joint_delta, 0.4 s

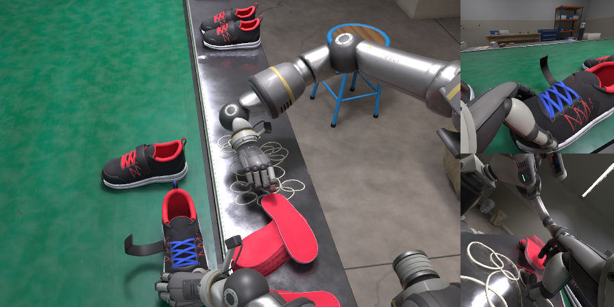R joints 108 65 -97 81 160 -80 -110, 600 -262 30, -13 55 -82, -18 80 57, 20, tips 14 17 90, 14 62 92, 5 37 62, -8 34 55, -18 33 50. L joints 105 22 -85 81 48 -38 85, 800 -75 25, 0 -62 -79, -100 0 -1, 75, tips 13 5 105, 18 -82 106, 4 -83 106, -11 -86 103, -23 -81 89. Torso joints 115. Camera 773 378 788, -10 -71 -70, -99 14 0

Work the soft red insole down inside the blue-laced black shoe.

R443473556477495482498499t500500500i500500500m500500500r500500500l500500500 L496497498492504504497485t501459498i499521501m500511500r501505501l500502501 T502
